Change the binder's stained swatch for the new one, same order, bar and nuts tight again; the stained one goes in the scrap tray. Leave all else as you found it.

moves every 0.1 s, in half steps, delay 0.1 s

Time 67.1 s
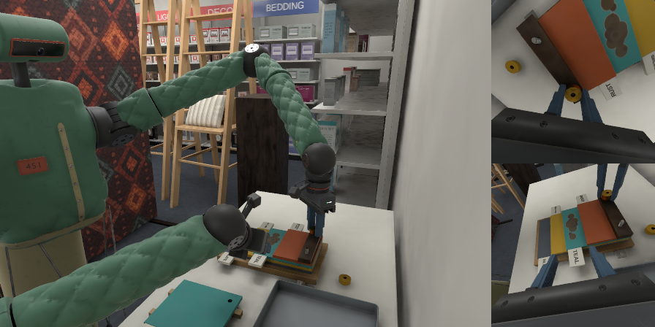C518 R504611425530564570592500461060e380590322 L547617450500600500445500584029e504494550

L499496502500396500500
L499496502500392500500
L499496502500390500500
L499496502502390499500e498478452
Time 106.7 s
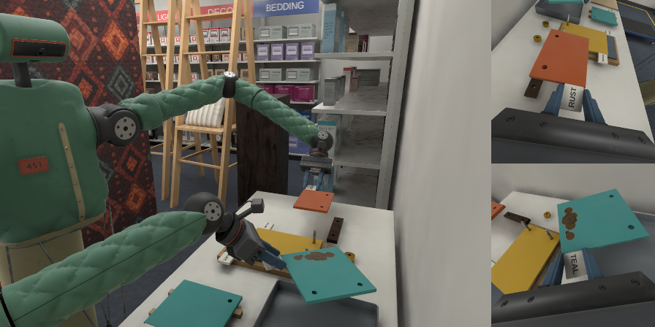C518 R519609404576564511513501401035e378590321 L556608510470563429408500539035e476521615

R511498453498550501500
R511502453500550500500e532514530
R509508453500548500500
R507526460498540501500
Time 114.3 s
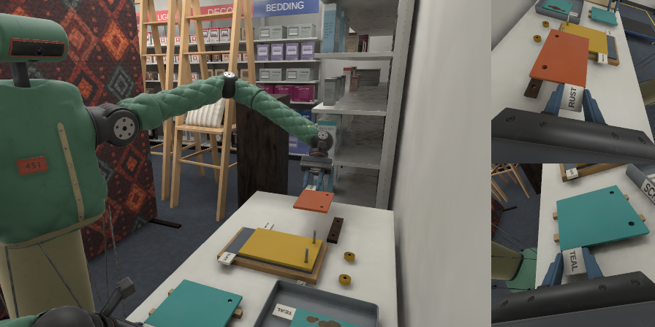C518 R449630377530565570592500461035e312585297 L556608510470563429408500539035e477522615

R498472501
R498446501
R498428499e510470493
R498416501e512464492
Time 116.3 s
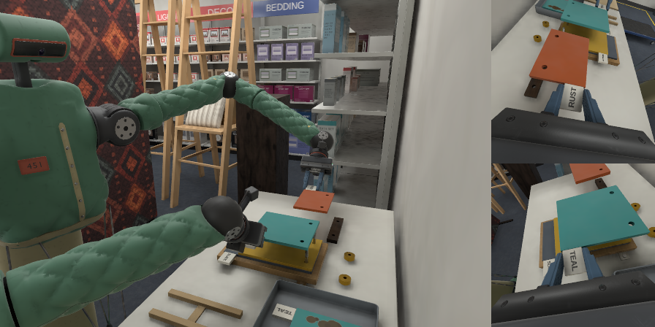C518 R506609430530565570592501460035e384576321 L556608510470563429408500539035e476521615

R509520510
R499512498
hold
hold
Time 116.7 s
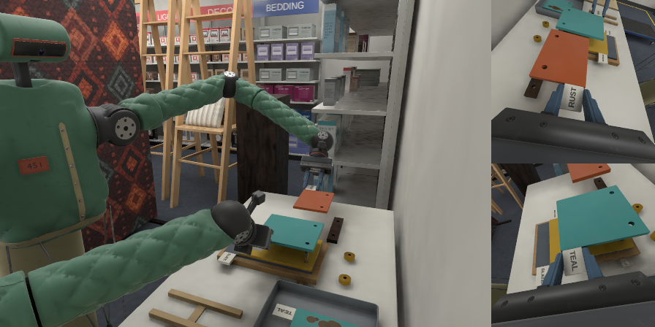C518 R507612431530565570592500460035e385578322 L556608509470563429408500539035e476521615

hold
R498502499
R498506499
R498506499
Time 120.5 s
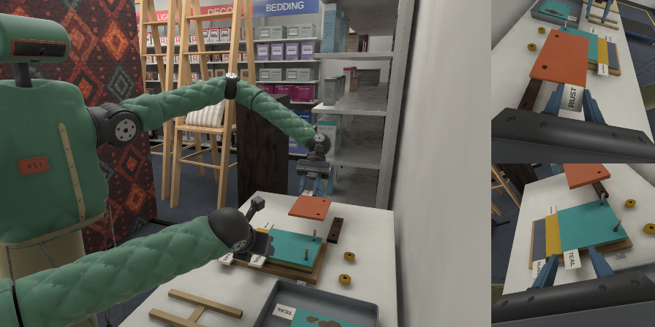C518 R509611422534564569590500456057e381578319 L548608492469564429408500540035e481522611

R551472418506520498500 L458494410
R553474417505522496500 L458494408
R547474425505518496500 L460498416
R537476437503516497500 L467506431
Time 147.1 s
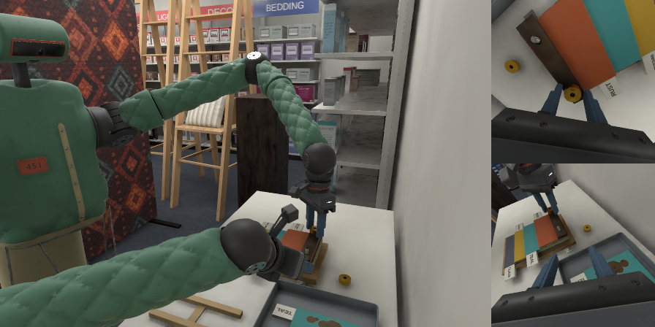C518 R526603395550559564579500438057e379576317 L548617451499600500445500584041e505502556

L496496501502388499500e502482466
L496494501502390499500
L496496501500388500500
L496496499499388498500
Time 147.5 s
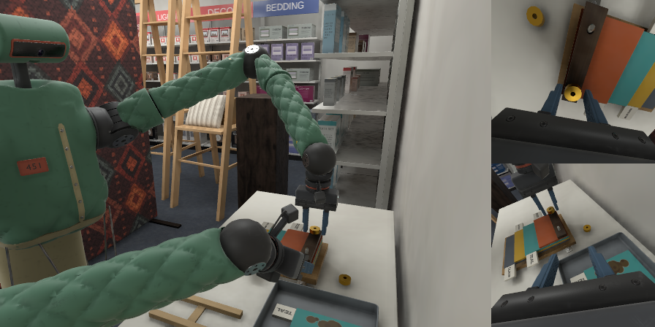C518 R526603395550559564579500438057e379576317 L547617451499600500401500516041e504495552

L496496501500390500500e502478458
L498494501500388500500
L498496501500390500500
L496496499502388499500
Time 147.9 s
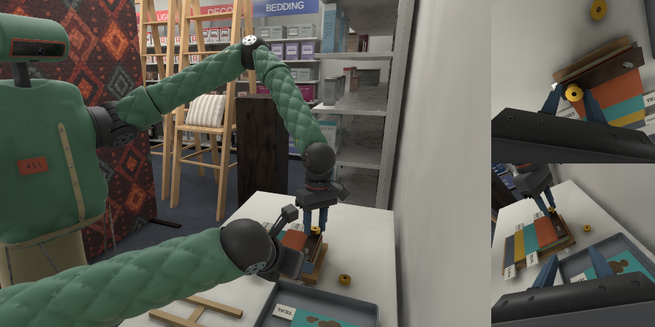C518 R526603395550559564579500438057e379576317 L547617451500600499421499439041e502487545

L496496499502390499500e497474442
L498494499500388500500
L496496501500390500500
L496496501502392499500
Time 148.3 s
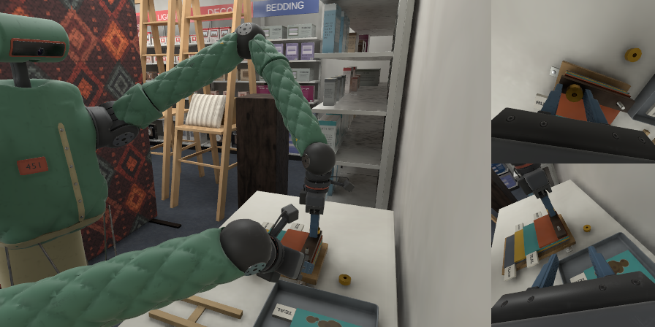C518 R526603395550559564579500438057e379576317 L547617451500600499492499400041e498478535

L498496499502390499500
L498496499500390500500e492482431
L498494499500392500500e500500458
L496496501500390500500e509514481
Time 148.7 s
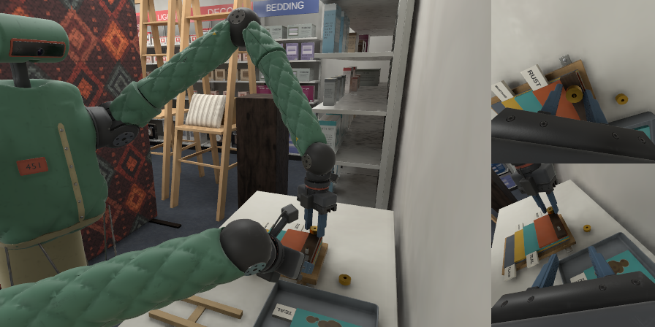C518 R525603395550559564579501438057e379576317 L547617450500600500566500425041e494470524

L499496502502388499500e513518488
L498496501502396499500e516520489
L498496499500418500500e519526501
L496496499500448500500e523534514
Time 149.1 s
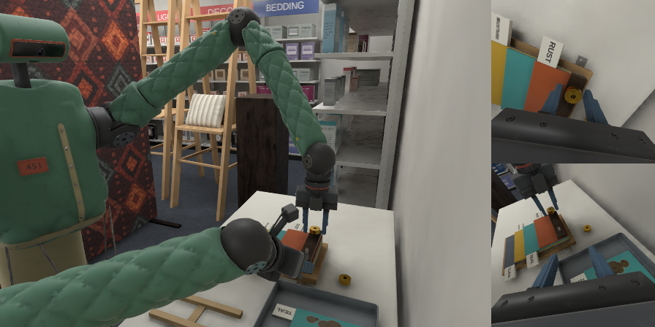C518 R526603395550559564579500438057e379576317 L547616451500600500599500489041e494471525

L496496501500474500500
hold
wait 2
L498496499500500500460
hold
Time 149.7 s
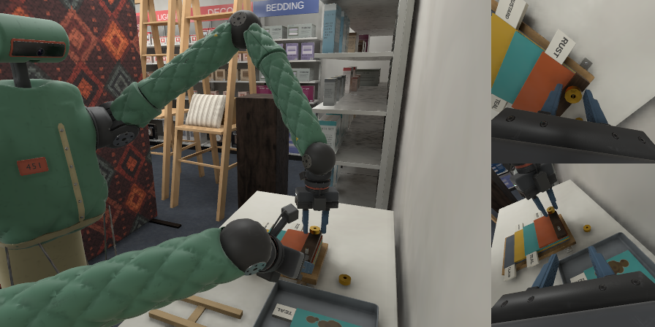C518 R526603395550559564579500438057e379576317 L547616451500600500600500501041e495472527

hold
hold
hold
hold
L496496499500516500500e524538516
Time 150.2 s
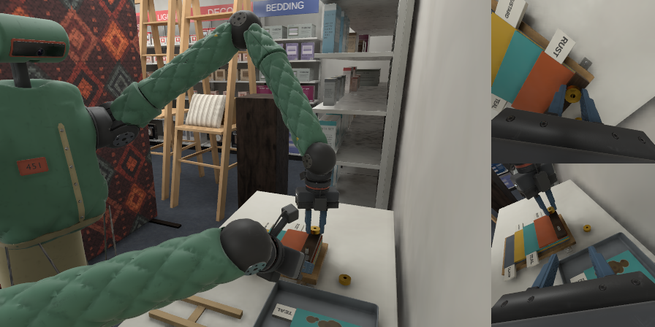C518 R526603395550559564579500438057e379576317 L547616451500600500600500501027e495472527

L494498500500542500500e539572559
L494496502500568500500e541586573
L494496502500592500500
L494496500498606501500e529566535
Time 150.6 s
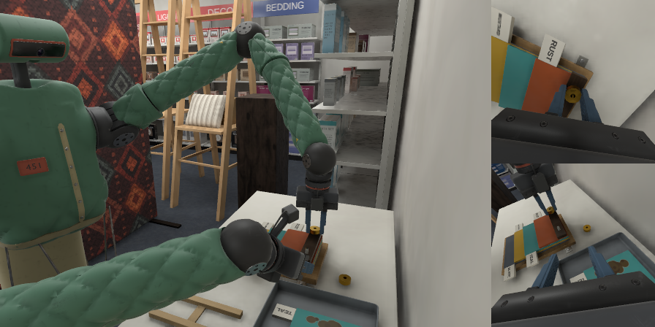C518 R526603395550559564579500438057e379576317 L548616451500600501594500465027e500484541

L494496500498612501500
L494496500500612500500
L492496502500606500500
L492496502498604501500
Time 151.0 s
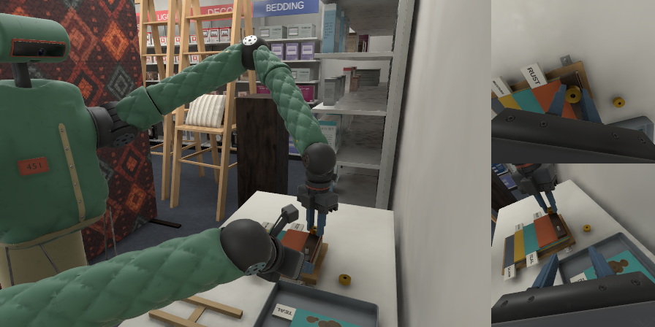C518 R526603395550559564579500438057e378576317 L548616450500600501540500408027e503492549

L492496502498608501500
L493496504500610500500
L493496504501614502500
L493496504501612502500
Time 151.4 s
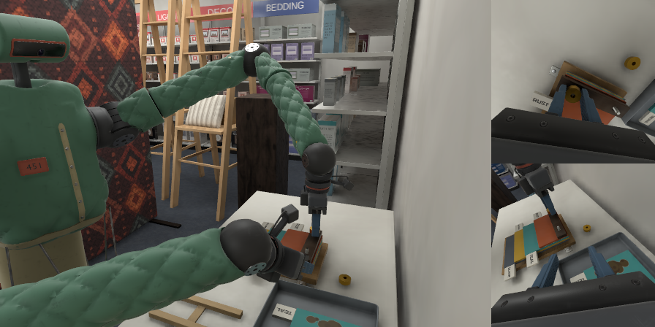C518 R526603395550559564579500438057e378576317 L548617450501600500462500408027e504498553

L493496504501612502500e516542504
L493496506501612502500e516544504
L493496506501614502500e515538500
L495496506501614502500e513534496
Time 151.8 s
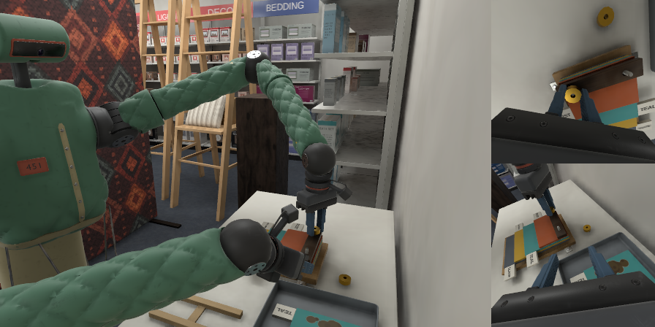C518 R526603395550559564579500438057e379576317 L548617450500600499406500465027e506504557

L495496506501610502500
L496496507502610499500
L498498507502610499500e512530492
L498498507502610499500
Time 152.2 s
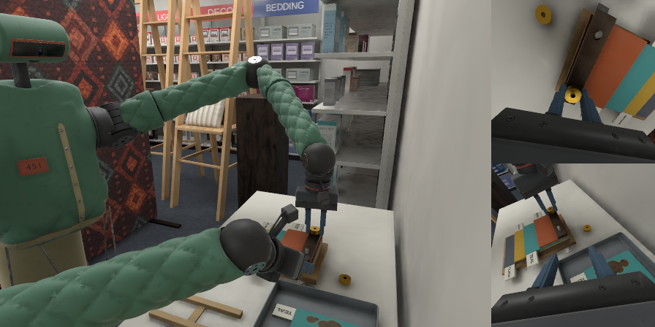C518 R526603395550559564579500438057e379576317 L547617450500600499410500544027e507508560

L498496507502614499500
L499498504502614499500e511524488
L499498504502610499500
L499498504502610499500
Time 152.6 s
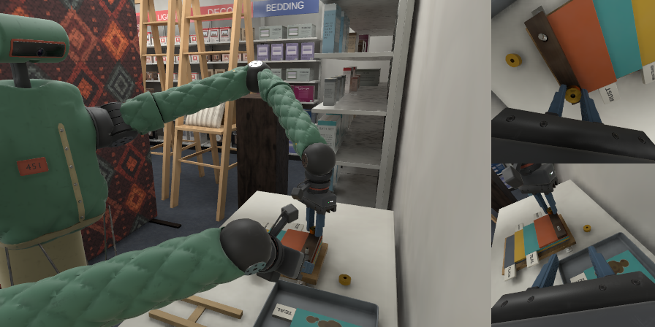C518 R525603395550559564579500438057e379576317 L547617450499600499472500596027e507512562

L499498504502612499500e510522491
L499498504500602500500e509514487
L499498502500574500500e505484474
L499496502499544498514e504470463
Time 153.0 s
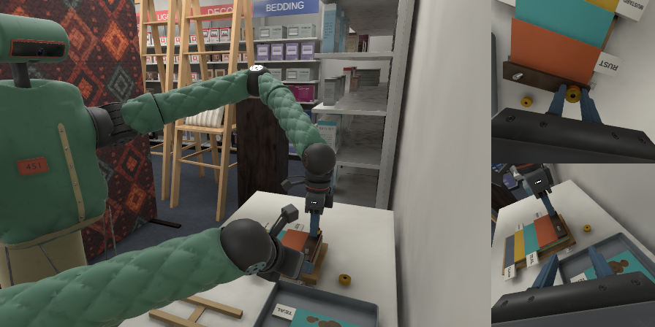C518 R526603395550559564579500438057e379576317 L547617450499600500545501589027e507512561

hold
hold
hold
L498496501500492500500e506490471
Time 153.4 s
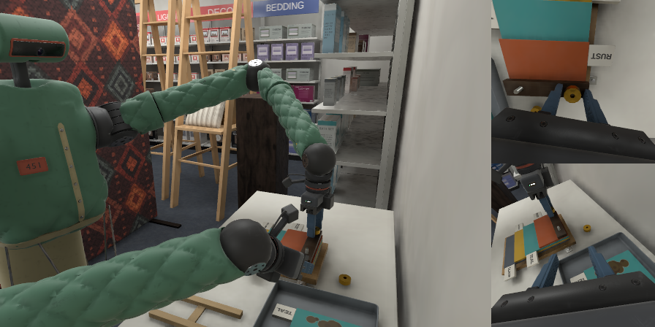C518 R526603395550559564579501438057e379576317 L547617451499600500556500583041e507510560

L496496499502466499500e502466458
L496494499502436499500
L498494499499410498500
L498496501500396500500
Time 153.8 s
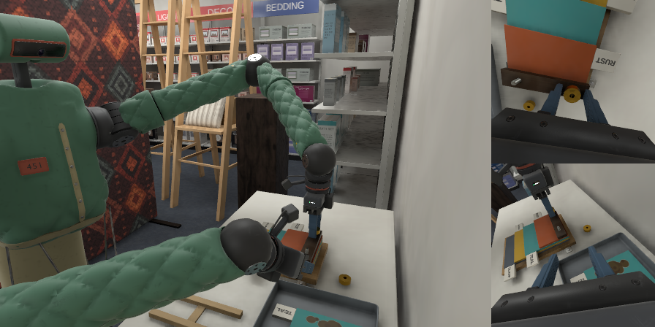C518 R525603395550559564579500438057e379576317 L547617451500600500527500596041e506503556

L499496502500390500500
L498496501500388500500
L498494501500390500500
L496494499500390500500e502480460
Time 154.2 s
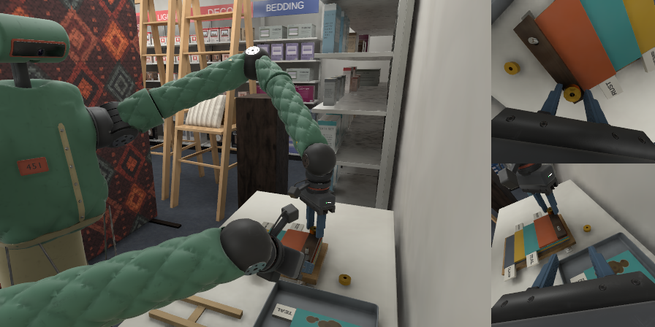C518 R526603395550559564579500438057e379576317 L548617451499600500449500586041e504496552

L496494501500392500500e504494472
L496496501500398500500e506498471
L498498501502394499500
L498496499502390499500
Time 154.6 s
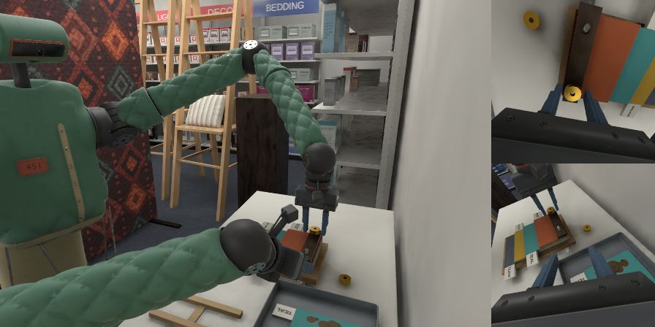C518 R526603395550559564579500438057e379576317 L547617451499600500403499524041e503491548

L496496499500390500500e498476452
L496494501499388498500
L496494501500390500500
L496494499500388500500
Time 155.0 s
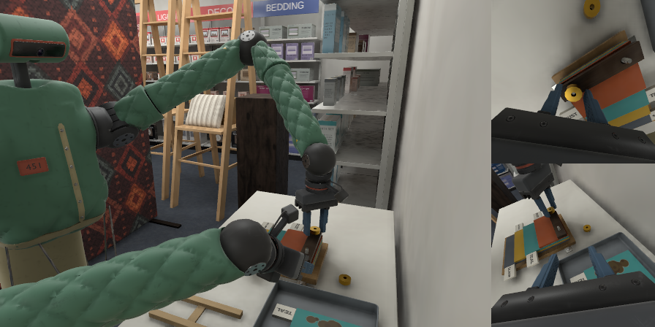C518 R526603395550559564579500438057e379576317 L547617451500600500416500446041e500482540

L496498501502388499500
L498496499502390499500
L498494499500390500500e491476430
L498496501500390500500e495488443
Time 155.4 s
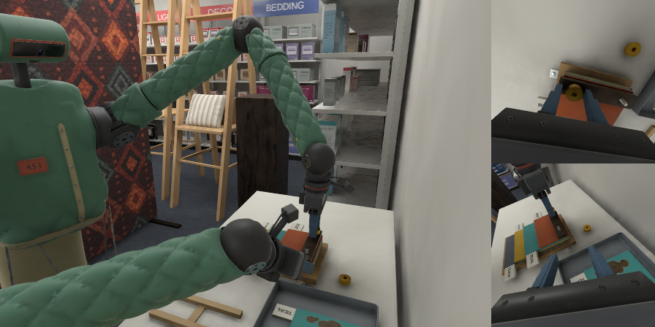C518 R526603395550559564579500438057e379576317 L547617450500600500482500402041e495472527

L498496501502388499500e504502463
L498496501502388499500e511514482
L496496501500390500500e513518488
L496496501500388500500e513518488
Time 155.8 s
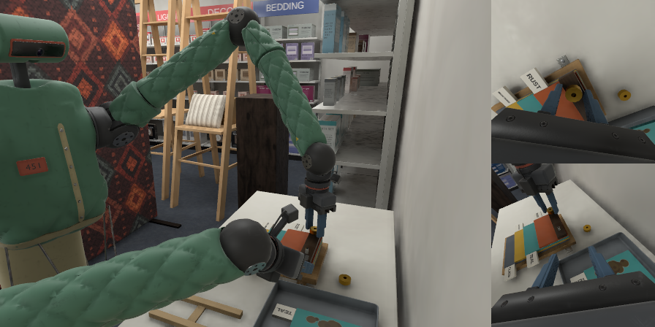C518 R526603395550559564579500438057e379576317 L547617451500600500561500421041e494470524

L498494499500390500500e513518488
L497494497500396500500e516522491
L496496499500422500500e520530504
L496496501502450499500e523536514
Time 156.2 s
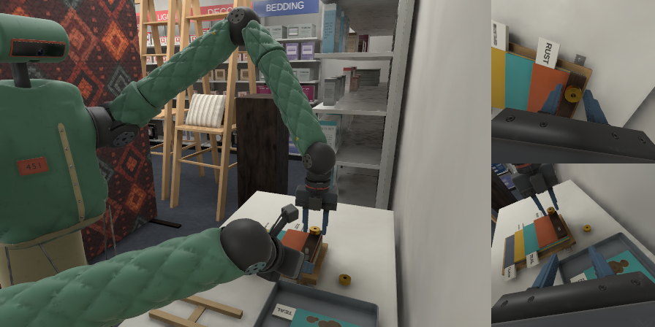C518 R525603395550559564579500438057e379576317 L547616450500600500599500485041e494471525

L498496501500476500500
hold
hold
hold
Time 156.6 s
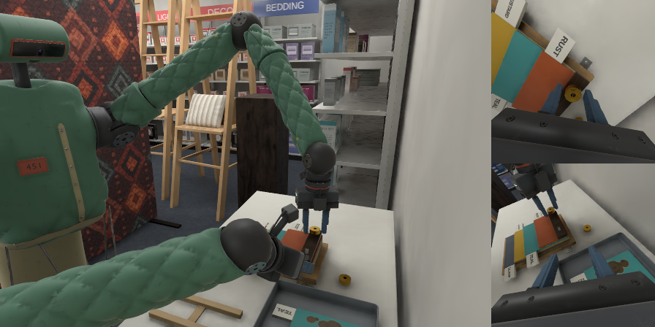C518 R526603395550559564579500438057e379576317 L547616450500600500600500501041e495473528

hold
L498498501502500499460
hold
hold
